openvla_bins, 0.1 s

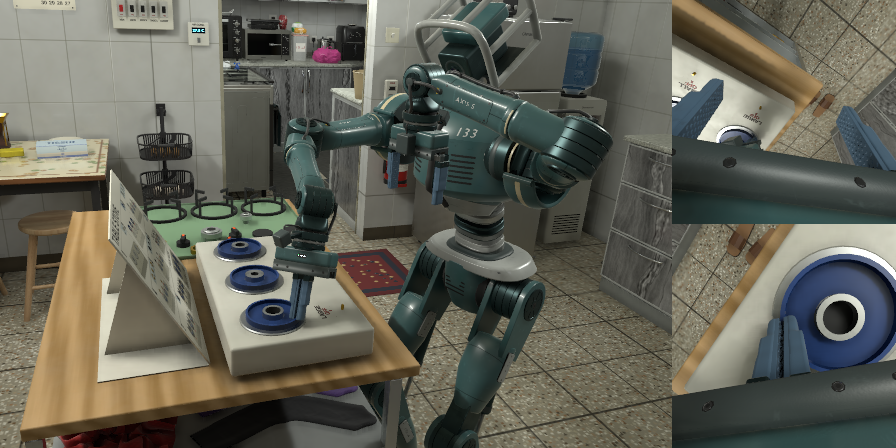R -71 166 1102, -15 99 -5, -93 -13 33, 3. L 152 -67 1153, -4 94 35, 62 30 -73, 110. Base. Camera 632, 4 -94 -35

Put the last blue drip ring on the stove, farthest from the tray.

128 128 128 128 128 128 51 128 128 128 128 128 128 255 128 128 128
